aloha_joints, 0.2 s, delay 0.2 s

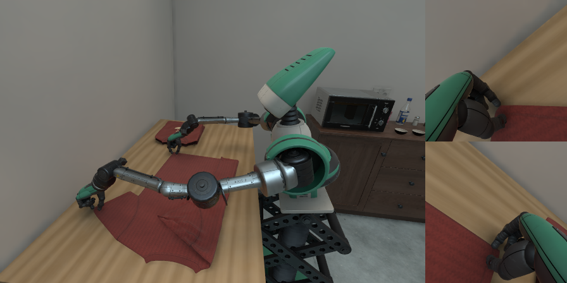R joints 76 51 -64 93 50 -66 42, 644 -240 815, 0 0 -100, 100 0 0, 3, tips 15 34 124, 16 61 125, 6 43 74, -10 40 66, -21 39 59. L joints 85 23 -51 37 51 -58 9, 778 274 815, 0 -2 -100, -100 0 0, 5, tips 15 -33 124, 15 -63 126, 6 -43 74, -10 -40 66, -21 -39 59. Torso joints 164. Base. Camera 229 872 1434, 16 -89 -42, -98 -19 4
[1.483, 0.395, -0.897, 0.654, 0.883, -1.004, 0.154, 0.05, 0.015, -0.033, 0.124, 0.015, -0.063, 0.126, 0.006, -0.043, 0.074, -0.010, -0.040, 0.066, -0.021, -0.039, 0.059, 1.332, 0.892, -1.123, 1.626, 0.871, -1.155, 0.730, 0.03, 0.015, 0.034, 0.124, 0.016, 0.061, 0.125, 0.006, 0.043, 0.074, -0.010, 0.040, 0.066, -0.021, 0.039, 0.059, 0.164, 0.000, 0.000, 0.000]

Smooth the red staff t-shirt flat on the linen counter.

[1.462, 0.419, -0.898, 0.706, 0.878, -1.015, 0.178, 0.00, 0.016, -0.045, 0.121, 0.018, -0.048, 0.121, 0.006, -0.043, 0.071, -0.010, -0.040, 0.063, -0.021, -0.039, 0.056, 1.324, 0.901, -1.124, 1.641, 0.866, -1.154, 0.739, 0.00, 0.015, 0.037, 0.124, 0.016, 0.057, 0.125, 0.006, 0.044, 0.074, -0.010, 0.040, 0.066, -0.021, 0.039, 0.060, 0.164, 0.000, 0.000, 0.000]
